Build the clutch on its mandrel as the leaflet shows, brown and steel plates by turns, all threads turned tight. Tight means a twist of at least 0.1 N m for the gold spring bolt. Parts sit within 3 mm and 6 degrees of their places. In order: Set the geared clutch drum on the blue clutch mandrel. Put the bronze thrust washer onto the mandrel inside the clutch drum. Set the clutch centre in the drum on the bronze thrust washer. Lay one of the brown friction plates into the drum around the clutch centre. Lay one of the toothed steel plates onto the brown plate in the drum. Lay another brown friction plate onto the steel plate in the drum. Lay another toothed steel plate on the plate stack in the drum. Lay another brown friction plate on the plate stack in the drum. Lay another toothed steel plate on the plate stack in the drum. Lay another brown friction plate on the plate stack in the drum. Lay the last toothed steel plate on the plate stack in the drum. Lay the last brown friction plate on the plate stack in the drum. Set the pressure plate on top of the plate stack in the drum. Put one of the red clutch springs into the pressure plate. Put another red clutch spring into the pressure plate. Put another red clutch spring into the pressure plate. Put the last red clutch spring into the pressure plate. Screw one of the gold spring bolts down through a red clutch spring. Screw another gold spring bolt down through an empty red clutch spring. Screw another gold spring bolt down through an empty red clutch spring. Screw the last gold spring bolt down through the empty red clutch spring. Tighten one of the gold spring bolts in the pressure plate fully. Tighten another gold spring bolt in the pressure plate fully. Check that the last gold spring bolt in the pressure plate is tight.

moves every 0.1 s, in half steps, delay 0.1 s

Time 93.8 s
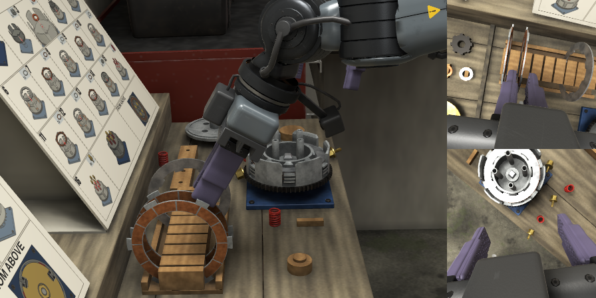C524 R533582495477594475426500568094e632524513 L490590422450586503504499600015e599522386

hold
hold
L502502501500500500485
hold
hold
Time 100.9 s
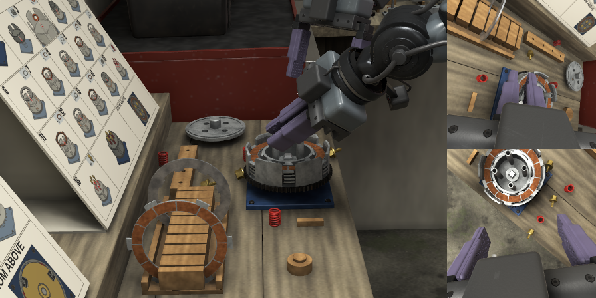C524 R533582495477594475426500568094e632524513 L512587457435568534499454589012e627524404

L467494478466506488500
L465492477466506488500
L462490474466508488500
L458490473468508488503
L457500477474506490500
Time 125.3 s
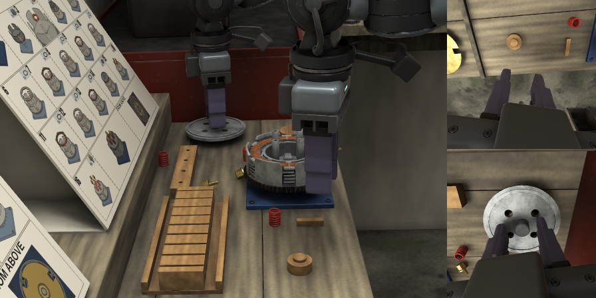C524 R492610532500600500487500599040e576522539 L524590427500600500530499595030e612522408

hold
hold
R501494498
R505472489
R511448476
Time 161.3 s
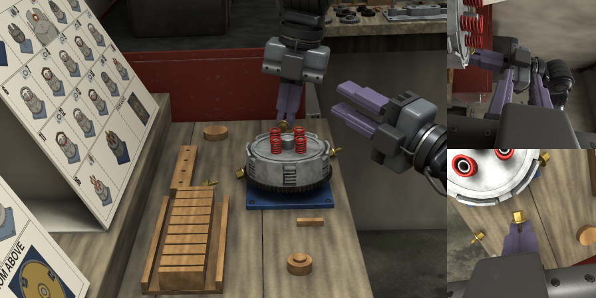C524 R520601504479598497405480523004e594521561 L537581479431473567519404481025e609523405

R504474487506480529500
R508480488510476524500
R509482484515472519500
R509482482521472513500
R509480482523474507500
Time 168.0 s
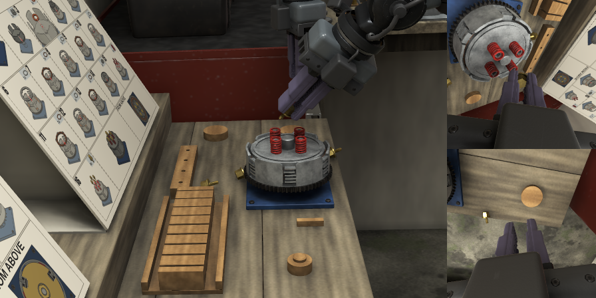C524 R529589525501600500473501596017e616522538 L518585476442578524419443489012e628515425

L491502495493488467500e443520510
L492504491493488467500e439518517
R498500499 L493502494491488466500e426520511
L495500496491488466500e410522494
L493500494491488466500
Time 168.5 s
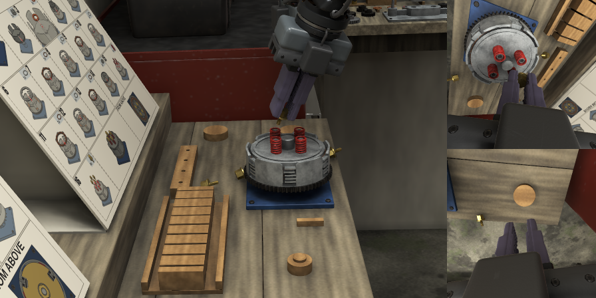C524 R529590527500600500478500598017e617522538 L516586475465593514407468482012e612521428

L492500491489488467500
L493500494489488467500
R500500500 L493506494490488470500
L493510494491490474500
L497506497494494486500
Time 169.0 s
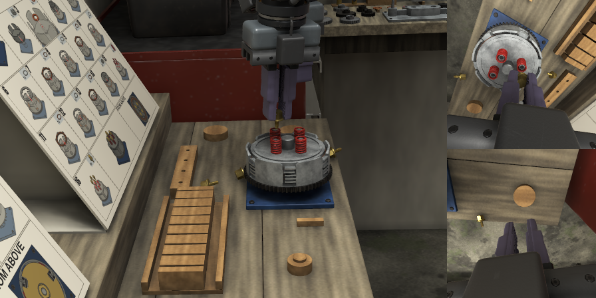C524 R529590527500600500478500598017e617522538 L515586473496600502404497472012e585523426

hold
hold
hold
L500506500
L500514500
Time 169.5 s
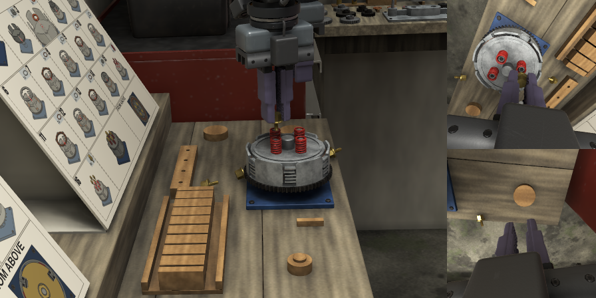C524 R529590527500600500478500598017e617522538 L514587473500600500405500470012e580523427

L501516502
L499514502
L498514501
L500514500
L500512500e510500501
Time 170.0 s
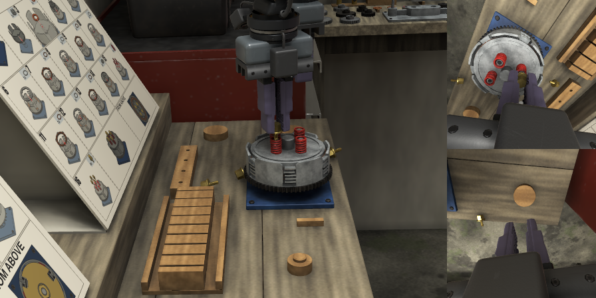C524 R529590527500600500478500598017e617522538 L514591473500600500405500470012e583522431

L500512500e509500497
L501508498e506500500
L502504501e504502501
hold
hold
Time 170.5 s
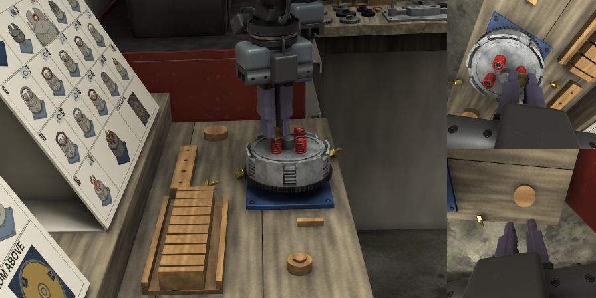C524 R529590527500600500478500598017e617522538 L514593473500600500405500470012e584522430

L500504500500544500500
L500504500500588500500
L501504498500604500500
L501504498500606500500
L501504498500606500500
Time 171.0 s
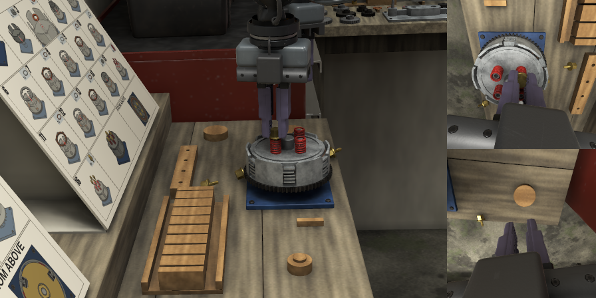C524 R529590527500600500478500598017e617522538 L514593473500600500405500532012e584523425

L501504498500606500500
L500504500500606500500
L500504500500606500500
L500504500499608502500
L500504500499608502500
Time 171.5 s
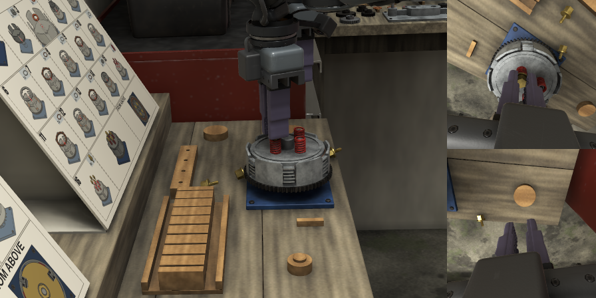C524 R529590527500600500478500598017e617522538 L514593473501600500466500594012e585524420

L500504500500606500500
L500504500500606500500
L500504500500606500500
L500504500500606500500
L500504500500606500500
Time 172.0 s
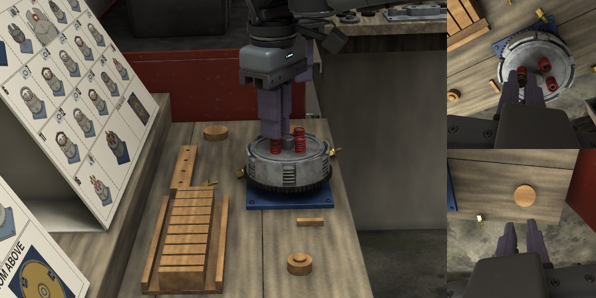C524 R529590527500600500478500598017e617522538 L514593473500600500569500572012e583524417

L500504500499606502500
L500504500499606502500
L500504500500606500500
L499504502498608499500
L501504502499608502500
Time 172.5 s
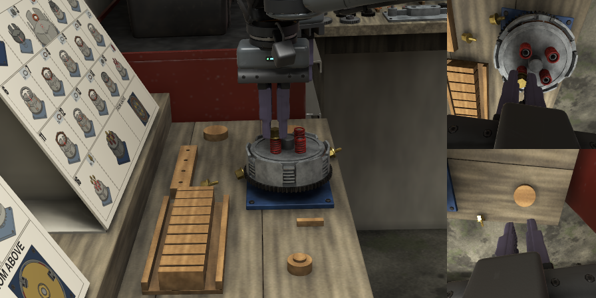C524 R529590527500600500478500598017e617522538 L514593473500600500598500480012e578524416

L502504501500606500500
L502504501500606500500e446486486
L502504501500606500500
L502504501500606500500
L502504501500606500500
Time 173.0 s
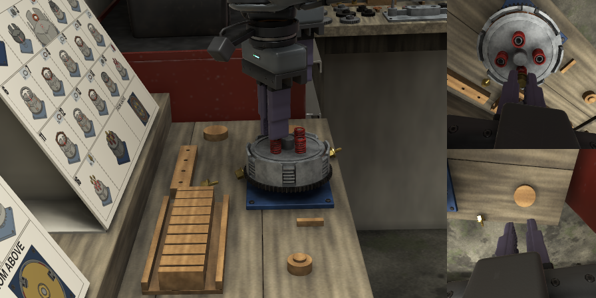C524 R528590527500600500478500598017e617522538 L514593473500600500535500407012e565521413

L502504501500600500500
L502504499500562500500
L502504499499522502500
hold
hold
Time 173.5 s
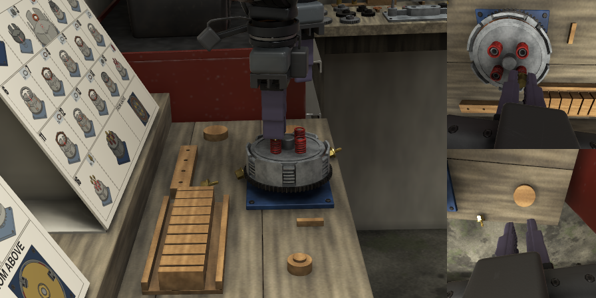C524 R529590527500600500478500598017e617522538 L514593473500600500479500402012e554516409

L502504499500500500510
L502504499500500500509
hold
hold
hold
hold
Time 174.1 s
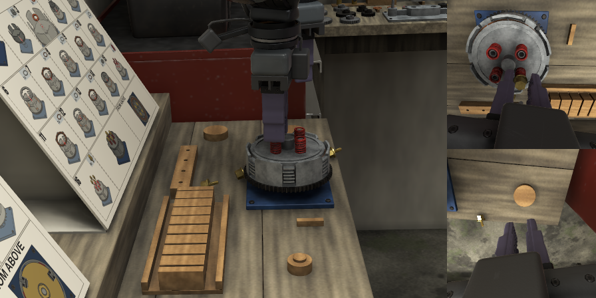C524 R529590527500600500478500598017e617522538 L514593473500600500478500402021e554516409

L498500499500494500500
L498500501500456500500e525512514
L499498502500416500500
L502500501500398500500
L500500500500396500500
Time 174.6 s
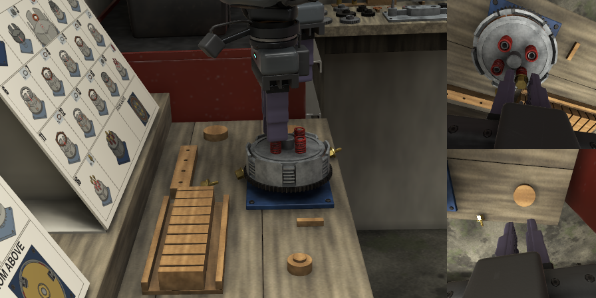C524 R529590527500600500478500598017e617522538 L514593473500600500512500401021e560519411

L500500500500396500500
L500500500500396500500
L501500498498396499500
L500498500498396501500
L499498502499396502500
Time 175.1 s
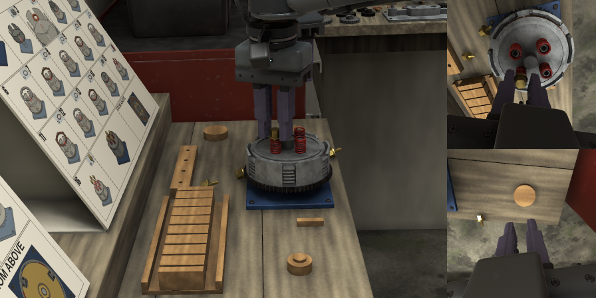C524 R529590527500600500478500598017e617522538 L514593473501600500594499467021e573523415

L500500500499398502500
L500500500500398500500
L500500500500396500500
L500500500499396502500
L500500500499396502500
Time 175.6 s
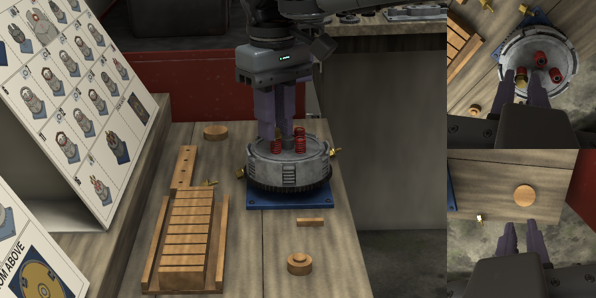C524 R529590527500600500478500598017e617522538 L514593473501600500578500562021e581524417

L500500500500396500500
L499498502500398500500
L499498502499398502500
L500500500499396502500
L501502498500396500500
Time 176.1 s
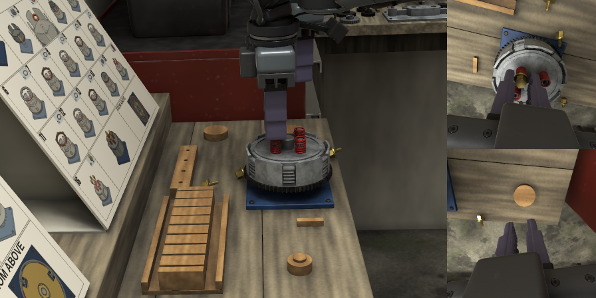C524 R529590527500600500478500598017e617522538 L514593473500600500490500599021e585524418

L498500499500396500500
L498500499500396500500
L500500500500398500500
L502500501500396500500
L500498500500396500500
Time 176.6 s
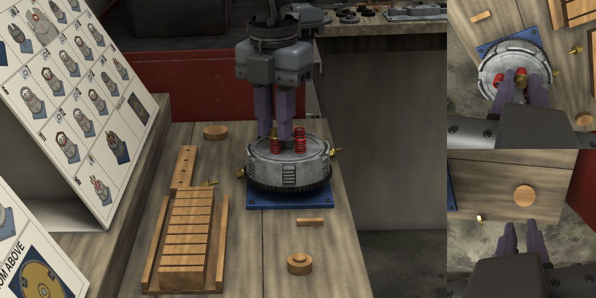C524 R529590527500600500478500598017e617522538 L514593473500600501411500545021e585524423

L498498499498396499500
L498500499498404499500
L500500500500442500500
L502500501500480500500
L500500500
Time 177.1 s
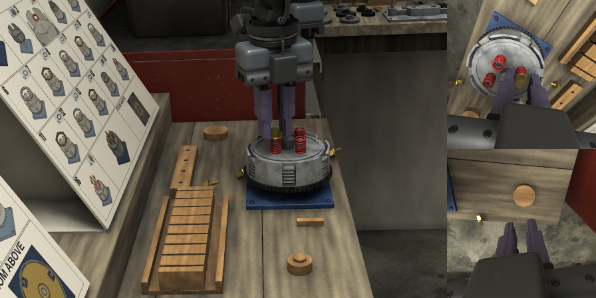C524 R529590527500600500478500598017e617522538 L514593473500600501405500470021e585522431

L500500500498502499479
L500500500
hold
hold
hold
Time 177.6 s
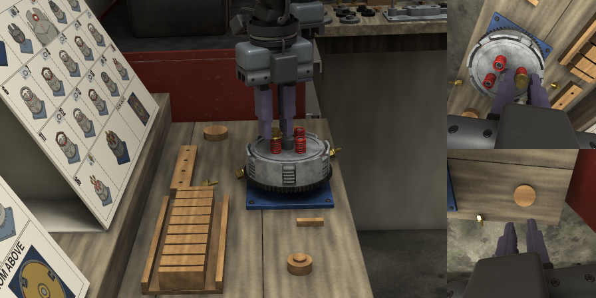C524 R529590527500600500478500598017e617522538 L514593473501600500405500470018e584522430

hold
L500500500499508502500
L500500500501544502500
L500500500502584501500
L500500500500602500500
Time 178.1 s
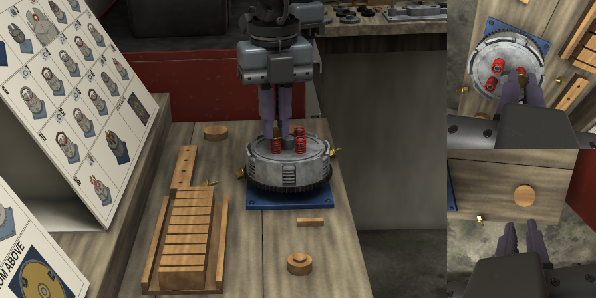C524 R529590527500600500478500598017e617522538 L514593473500600501400500493012e585523429

L500500500498604499500
L500500500500604500500
L500500500500604500500
L500500500500604500500
L500500500500604500500
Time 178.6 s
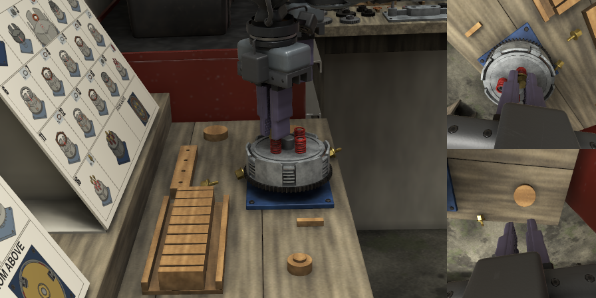C524 R529590527500600500478500598017e617522538 L514593473500600500441500581012e585524422

L500500500499604502500
L500500500499604502500
L500500500500604500500
L500500500500604500500
L500500500499604502500
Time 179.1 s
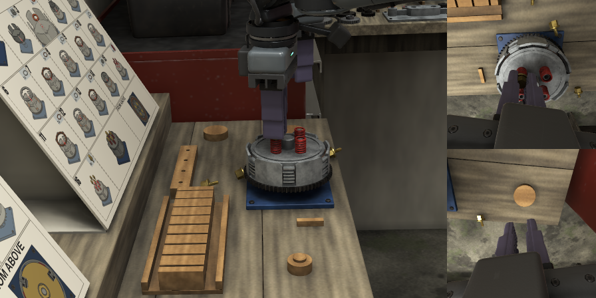C524 R529590527500600500478500598017e617522538 L514593473500600500537500593012e584524418

L500500500499604502500
L500500500500604500500
L500500500500604500500
L500500500499604502500
L500500500500604500500
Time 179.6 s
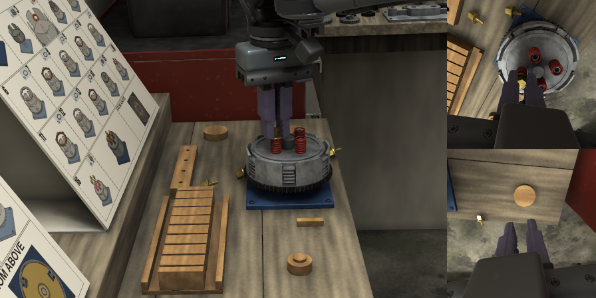C524 R529590527500600500478500598017e617522538 L514593473500600500598500518012e580524416

L500500500500604500500
L500500500499602502500
L500500500500602500500e453490490
L498500499500604500500
L498500499500604500500
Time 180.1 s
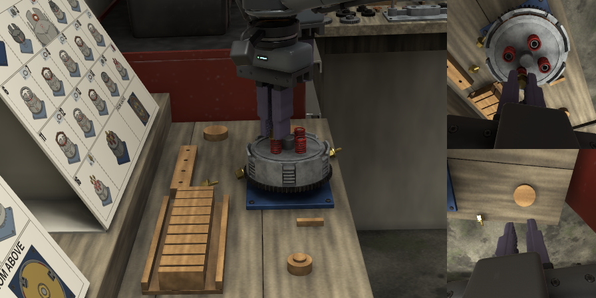C524 R529590527500600500478500598017e617522538 L514593473500600500568500427012e571522415

L500500500499604502500
L500500500499604502500
L500500500500596500500e451480481
L500500500500558500500
L500500500500520500500
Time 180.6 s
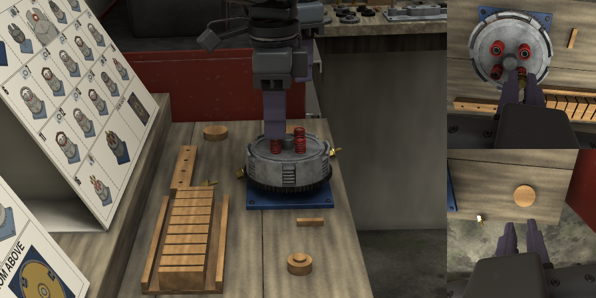C524 R529590527500600500478500598017e617522538 L514593473500600500482500402012e556517410

hold
hold
L500500500500498500510
L500500500500498500509
hold
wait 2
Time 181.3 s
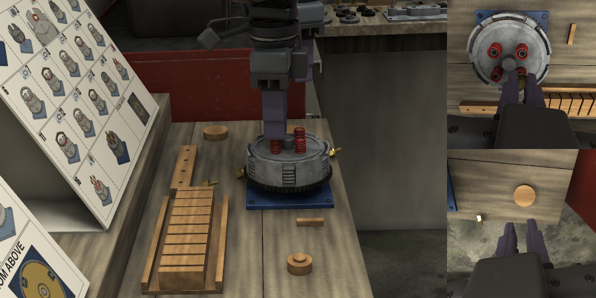C524 R529590527500600500478500598017e617522538 L514593473500600500479500402013e555517409

L500500500
L500500500500476500500
L500500500500434500500
L500500500500406500500
L500500500500396500500e559522519
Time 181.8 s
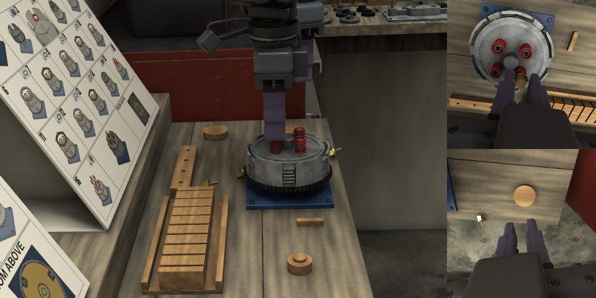C524 R529590527500600500478500598017e617522538 L514593473500600500502500400021e558518411

L500500500499396502500
L502500499498396501500
L500500500500396500500
L499500502500396500500
L500500500500396500500
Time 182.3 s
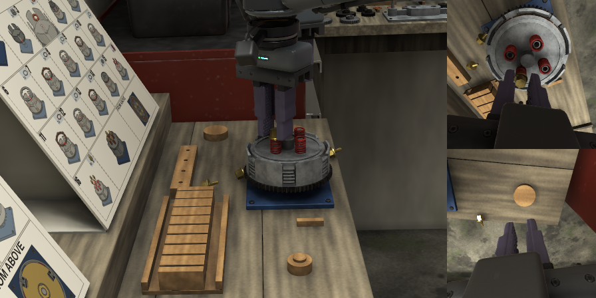C524 R529590527500600500478500598017e617522538 L514593473500600500586500448021e572523415

L500500500499396502500
L501500498499396502500
L498500499500398500500
L500500500500398500500
L499500502499396502500
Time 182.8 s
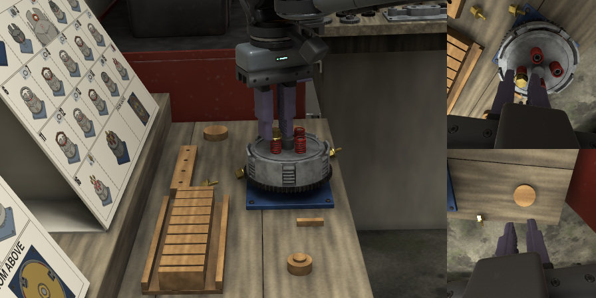C524 R529590527500600500478500598017e617522538 L514593473500600500590500545021e581524416

L502500501500396500500
L498500499500396500500
L499500502500396500500
L500500500500396500500
L500500500500396500500
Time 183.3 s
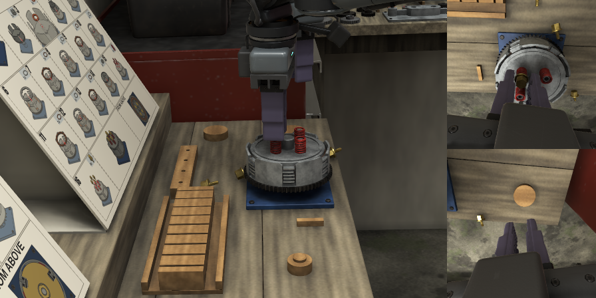C524 R529590527500600500478500598017e617522538 L514593473501600500510500600021e585524418

L500500500498398501500
L500500500498398499500
L498500499500396500500
L500500500500396500500
L502500501500396500500
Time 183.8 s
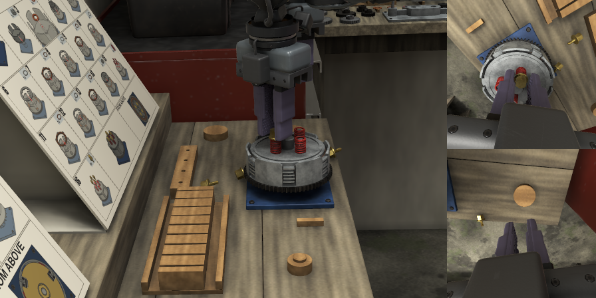C524 R529590527500600500478500598017e617522538 L514593473500600500421500562021e585524423

L500500500498396499500
L498500499498396499500
L498500499499420502500
L500500500499464502500
hold
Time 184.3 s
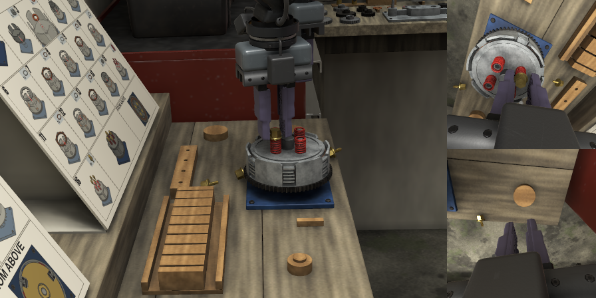C524 R529590527500600500478500598017e617522538 L514593473500600501404500473021e585522431

hold
L500500500498500499479
hold
hold
hold
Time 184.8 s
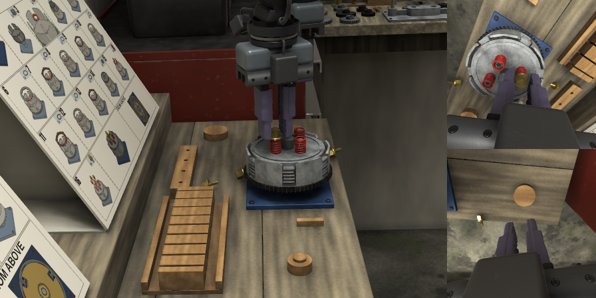C524 R529590527500600500478500598017e617522538 L514593473500600500405500469021e584522431

hold
hold
L501500498500526500500
L500500500500568500500
L500500500500596500500
L501500498500604500500
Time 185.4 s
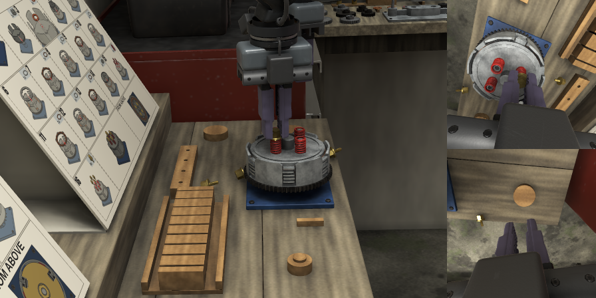C524 R529590527500600500478500598017e617522538 L514593473500600500400500493012e584523429

L501500498500606500500
L501500498500606500500
L500500500498606499500
L500500500498606499500
L501500498500604500500
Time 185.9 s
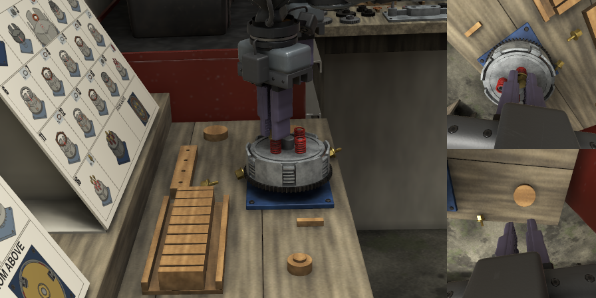C524 R529590527500600500478500598017e617522538 L514593473500600500441500581012e585524421

L501500498500604500500
L500500500500604500500
L500500500500604500500
L500500500499604502500
L500500500500604500500
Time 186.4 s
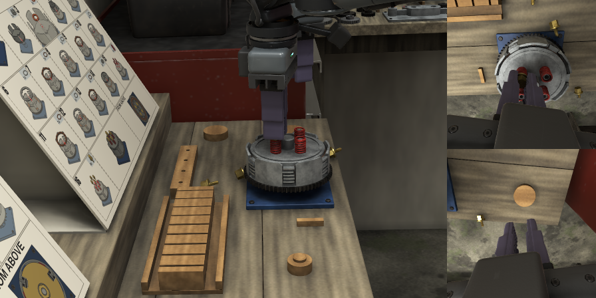C524 R529590527500600500478500598017e617522538 L514593473500600500527500596012e584524418

L500500500500604500500
L500500500499604502500
L500500500500604500500
L500500500500604500500
L500500500499604502500e462494493
